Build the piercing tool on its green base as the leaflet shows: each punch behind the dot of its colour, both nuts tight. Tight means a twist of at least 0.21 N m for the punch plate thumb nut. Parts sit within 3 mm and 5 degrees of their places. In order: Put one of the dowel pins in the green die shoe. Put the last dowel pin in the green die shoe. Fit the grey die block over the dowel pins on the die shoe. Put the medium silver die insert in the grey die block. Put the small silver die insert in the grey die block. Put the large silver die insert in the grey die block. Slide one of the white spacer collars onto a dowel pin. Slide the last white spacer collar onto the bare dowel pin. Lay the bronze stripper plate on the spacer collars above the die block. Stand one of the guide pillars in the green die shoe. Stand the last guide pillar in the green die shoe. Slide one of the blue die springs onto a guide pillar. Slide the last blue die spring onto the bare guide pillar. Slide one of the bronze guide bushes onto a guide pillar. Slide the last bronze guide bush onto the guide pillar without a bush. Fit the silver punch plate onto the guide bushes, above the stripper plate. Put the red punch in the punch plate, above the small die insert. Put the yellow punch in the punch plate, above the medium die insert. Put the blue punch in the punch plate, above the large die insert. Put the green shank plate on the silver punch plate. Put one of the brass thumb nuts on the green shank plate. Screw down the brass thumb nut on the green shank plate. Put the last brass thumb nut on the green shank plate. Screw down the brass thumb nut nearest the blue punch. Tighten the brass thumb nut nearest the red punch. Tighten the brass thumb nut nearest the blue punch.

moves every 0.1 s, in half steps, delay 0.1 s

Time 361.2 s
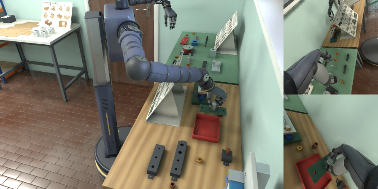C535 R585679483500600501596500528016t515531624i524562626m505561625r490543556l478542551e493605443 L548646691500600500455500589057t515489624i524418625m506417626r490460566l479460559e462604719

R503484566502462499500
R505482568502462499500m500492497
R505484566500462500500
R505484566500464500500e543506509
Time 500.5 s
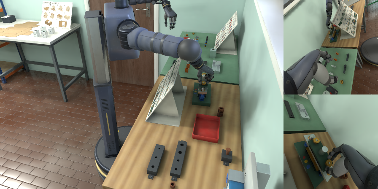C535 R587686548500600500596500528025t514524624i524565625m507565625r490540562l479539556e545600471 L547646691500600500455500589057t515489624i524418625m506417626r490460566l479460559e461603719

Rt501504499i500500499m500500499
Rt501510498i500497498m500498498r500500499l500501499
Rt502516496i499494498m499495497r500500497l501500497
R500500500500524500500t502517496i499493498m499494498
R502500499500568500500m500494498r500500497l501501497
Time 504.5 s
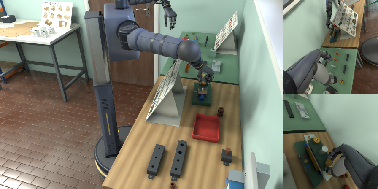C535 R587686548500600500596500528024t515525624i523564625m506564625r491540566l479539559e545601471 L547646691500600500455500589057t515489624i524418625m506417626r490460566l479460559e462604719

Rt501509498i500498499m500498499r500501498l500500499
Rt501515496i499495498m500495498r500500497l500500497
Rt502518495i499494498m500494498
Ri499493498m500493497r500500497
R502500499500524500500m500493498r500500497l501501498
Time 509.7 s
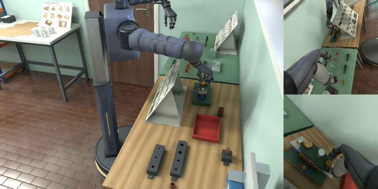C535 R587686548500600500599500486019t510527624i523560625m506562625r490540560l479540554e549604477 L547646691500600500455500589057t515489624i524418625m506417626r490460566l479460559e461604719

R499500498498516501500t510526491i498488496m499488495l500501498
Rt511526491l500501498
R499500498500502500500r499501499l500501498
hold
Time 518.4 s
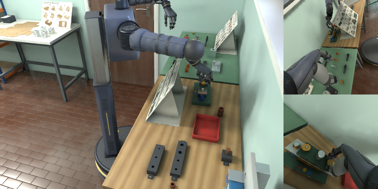C535 R587686549500600500597500475018t513530624i524559624m506566626r490542557l478542551e552605481 L547646691500600500455500589057t515489624i524418625m506417626r490460566l479460559e462604719

Rt499499500i500501500m501501500l500500501
Rt500498500i500502500m501502500
Rt500498500i500502500m500504500
Rt500498500i499502500
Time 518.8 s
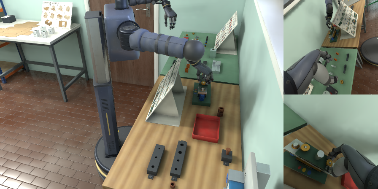C535 R587686548500600500597500474023t513527624i525562625m507567626r490542557l478542551e552605481 L547646691500600500455500589057t515489624i524418625m506417626r490460566l479460559e462604719

Rm500502500
Ri499501499
R500500500500494500500i500500499
R500500500500470500500
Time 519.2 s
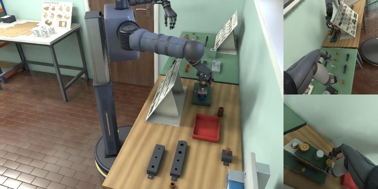C535 R587686547500600500597500474027t513525624i524565625m507570626r490542557l478542552e552605481 L548646691500600500455500589057t515489624i524418625m506417626r490460566l479460559e462604719

R498500501500444500500
R498498501500432500500t501500500i500502501m500499500r500499504l500500501e465484452
R500498500502434499500
R500500500502458499500i500502501r500499504l500499501
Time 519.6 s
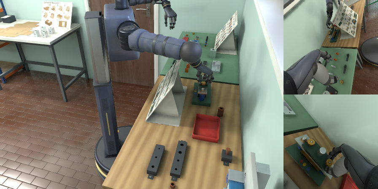C535 R587686548500600499600500509028t513525624i524565624m507570626r490541558l478542552e547603474 L547646691500600500455500589057t515489624i524418625m506417626r490460566l479460559e462604719

Rr500499504l501498503
R500500500500498500500t501500500i500501500r500500504
Rt501504500i500496500m500495499r499500504l501498506
Rt501505500m500494499
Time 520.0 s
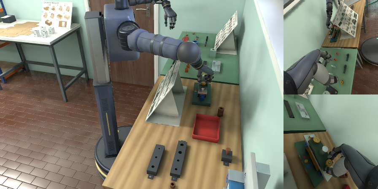C535 R587686548500600500596500528028t514525624i524567625m507569626r491540563l478540555e544602470 L547646691500600500455500589057t515489624i524418625m506417626r490460566l479460559e462604719

Rt501500500i500496500m500494500
Ri500495500m500498500
Rt501507499i499498500m499498499
Rt501519495i498494498m499493497r500500498l500501498
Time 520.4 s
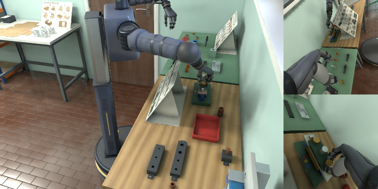C535 R587686548500600500596500528023t515525625i524563625m507564626r490540566l479539559e544602470 L547646691500600500455500589057t515489624i524418625m506417626r490460566l479460559e462604719

Rt502527491i498491496m499490495r500500497l501500497
Rt502521494i499492497m500492497l501501497
R500500500500504500500t502520494i499490497m500491496r500500497l501501498
R502498499500520500500r500500497l501501498e509498510
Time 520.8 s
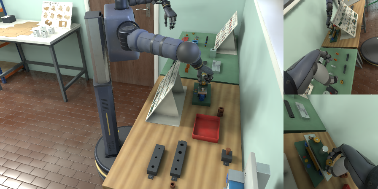C535 R587686548500600500596500528019t515529624i524562625m506563625r490540563l479539556e544602470 L547646691500600500455500589057t515489624i524418625m506417626r490460566l479460559e462604719

R502500499500538500500i498491497l500500498
R500500500500546500500r500500497l500500498
R500500500500548500500t505523493i498490497m499489496l500500498
R501500497500548500500t508525491i498489496m499486494r500501497l500501498e526504536
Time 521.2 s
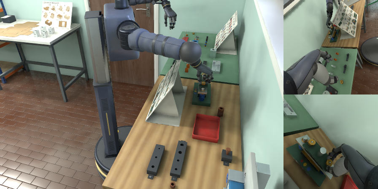C535 R587686548500600500600500500019t510529624i524561625m507565625r490540560l479540554e547604474 L547646691500600500455500589057t515489624i524418625m506417626r490460566l479460559e462604719

R501500496500544500500t510528490i498488496m499485494l500501498
R501500496498528501500t512528490i497489496m499484493r500501498
Rr500501498l500501499
Ri497491497m499483493
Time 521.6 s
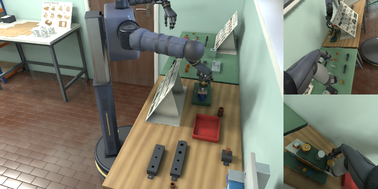C535 R587686549500600500597500475018t512529624i524559624m506565625r490541557l478541551e552605481 L547646691500600500455500589057t515489624i524418625m506417626r490460566l479460559e461604719

hold
Rt506521493i498493498m500487495r500501500
Rt502507498i499497499m500495498
Rt500499500i500501500m500501500r500499500
Rt500498500i500502500m499502500r500499500
R498500494t500497500i500503500m499503500
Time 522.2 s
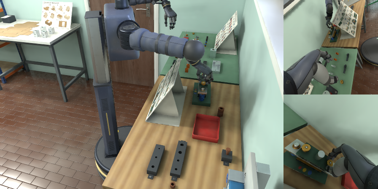C535 R587686548500600500597500475021t512527624i524561625m507566626r490542556l478542551e552605481 L547646691500600500455500589057t515489624i524418625m506417626r490460566l479460559e462604719

Rt499497500i500503499m500505500
Rt501497500i500506500m500503500r500500503l500498504
Rt502498500i499507500r500499503l500499503
Rt502500500i499505500r500499507l501498506
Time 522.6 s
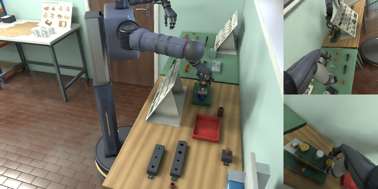C535 R587686547500600500597500474029t513524624i524565625m506570626r490541557l478541552e552605481 L548646691500600500455500589057t515489624i524418625m506417626r490460566l479460559e462604719

Ri500502500l501500503
Rl500500503
Rr500500502l500500502
Rr500500502
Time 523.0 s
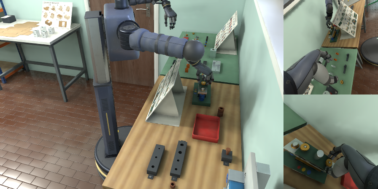C535 R587686548500600500597500474032t514524624i524570625m506570626r490540564l478540557e552605481 L547646691500600500455500589057t515489624i524418625m506417626r490460566l479460559e462604719

R500496500
R502478499l500500501
R510462499500496500500t501497500i500502500m500502499
R538460500500486500500
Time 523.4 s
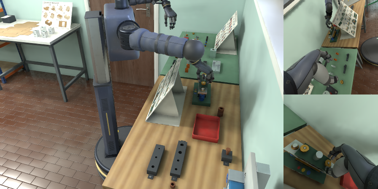C535 R587683548500600500597500475032t514524624i524570625m506570626r490540566l478539559e551604480 L547646691500600500455500589057t515489624i524418625m506417626r490460566l479460559e462604719

R568466501500474500500m500502500
R584478500500468500500e493480492
R590488500500466500500e501484502 Le500500500
R592492499500464500500e504492507
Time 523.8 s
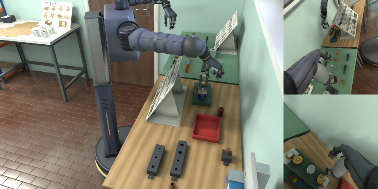C535 R602677548499600499600500494037t515521624i524572625m506573625r490540566l478540559e550600478 L547646691500600500455500589057t515489624i524418625m506417626r490460566l479460559e462605719

R589494500502464499500e508496512
R571498504502464499500e509498514
R554494510501464497500
R535494516499464498500
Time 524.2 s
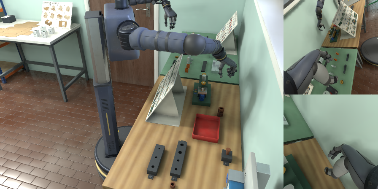C535 R620676548499600500598501522037t515521624i524572625m506573625r490540566l478540559e552598481 L547646691500600500455500589057t515489624i524418625m506417626r490460566l479460559e462604719

R520494521500466500500
R506494523502466499500
R495494525502464499500
R482494529499464498500
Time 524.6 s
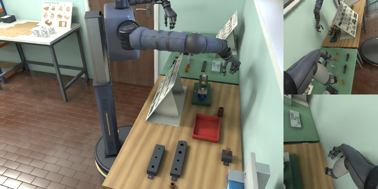C535 R623674553499600500588501547037t515521624i524572625m506573625r490540566l478540559e553598484 L547646691500600500455500589057t515489624i524418625m506417626r490460566l479460559e462604719

R465494535499464498500e500496500
R442494540500464500500e496490495
R426494543501466502500e492492488
R418494546501466502500e496498493
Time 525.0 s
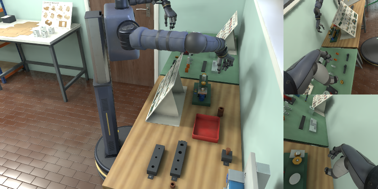C535 R614673561500600499572500569037t515521624i524572625m506573625r490540566l478540559e553597483 L547646691500600500455500589057t515489624i524418625m506417626r490460566l479460559e462604719

R420496545500464500500e496494495
R428510543500468500500
R438524537501474502500
R463534523501482502500
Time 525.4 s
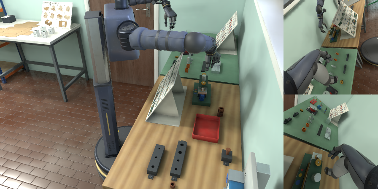C535 R597674571500600499553500585037t515521624i524572625m506573625r490540566l478540559e553597483 L547646691500600500455500589057t515489624i524418625m506417626r490460566l479460559e462604719

R485534507
R496522499
R500508500
hold
